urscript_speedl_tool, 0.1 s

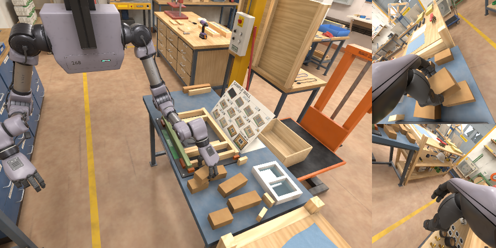R -538 734 476, 0 100 0, 79 0 -61, 59, tips 15 10 124, 24 84 125, 5 83 125, -11 40 66, -27 38 59. L 152 779 600, 0 100 -1, -64 1 77, 50, tips 15 -13 124, 23 -79 125, 5 -79 125, -12 -42 56, -28 -40 51. Base. Camera 894, 5 64 77, 100 -8 0

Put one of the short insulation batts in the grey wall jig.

speedl(in_tool([0.000, 0.000, 0.000, 0.00, 0.00, 0.00]), a=5) # right
rq_move(99) # right
set_thumb([0.000, 0.000, 0.000]) # right
set_index([0.000, 0.000, 0.000]) # right
set_middle([0.000, 0.000, 0.000]) # right
set_ring([0.000, 0.000, 0.000]) # right
set_little([0.000, 0.000, 0.000]) # right
speedl(in_tool([-0.073, 0.118, 0.004, -0.03, 0.03, -0.70]), a=5) # left
rq_move(161) # left
set_thumb([0.000, 0.000, 0.000]) # left
set_index([0.000, 0.000, 0.000]) # left
set_middle([0.000, 0.000, 0.000]) # left
set_ring([0.000, 0.000, 0.000]) # left
set_little([0.000, 0.000, 0.000]) # left
set_base([0.000, 0.000, 0.00])
